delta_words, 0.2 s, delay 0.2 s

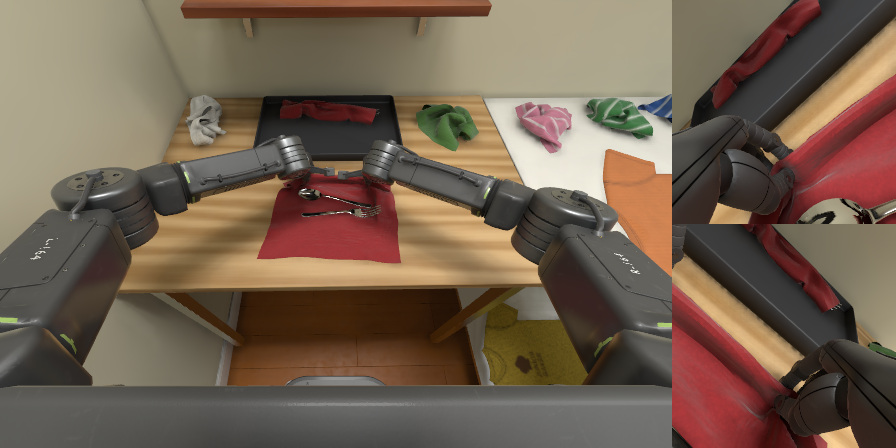R 83 574 494, 0 100 1, 5 -1 100, 0, tips 14 46 99, 17 52 106, 3 40 102, -10 42 102, -24 43 92. L -78 575 503, 0 100 0, 1 0 -100, 0, tips 16 -46 98, 23 -50 105, 4 -44 102, -10 -45 102, -23 -47 92. Base. Head 0 57. Camera 1437, 0 84 54, 100 0 0

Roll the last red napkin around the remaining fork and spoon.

R right 1 up 6 near 1 tipaway 1 tipleft 1t503519487i499479491m501496498r500499500l500500500 L up 7 near 1 tipaway 1 tipright 1t501484489i493517493m500503499r500499500l500499500 B500500500
